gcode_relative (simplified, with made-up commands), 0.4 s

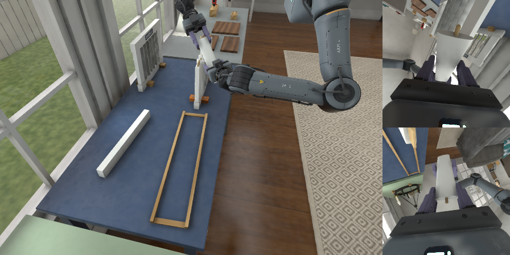R 424 159 371, -53 69 -48, -85 -45 29, 47. L 371 209 292, 40 -89 -21, 85 45 -29, 55. Base. Camera 286 1113 767, 14 -71 -68, -98 -20 0

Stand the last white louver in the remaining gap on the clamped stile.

T1 G91 G1 X0.0 Y0.0 Z0.0 A0.0 B0.0 C0.0 S36.9
T2 G91 G1 X-1.0 Y2.3 Z0.3 A0.0 B0.0 C0.0 S65.7
